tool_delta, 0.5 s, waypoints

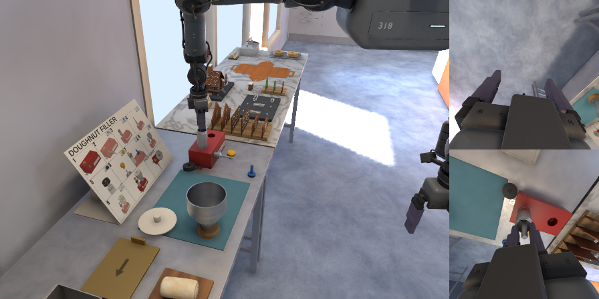R -93 641 1184, 2 100 -1, -22 1 98, 24. L 474 557 543, 0 100 0, -100 0 5, 94. Base. Camera 827, 0 54 84, 100 0 0

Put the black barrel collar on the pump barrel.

R499500464500500499500 L500500500 B500500500
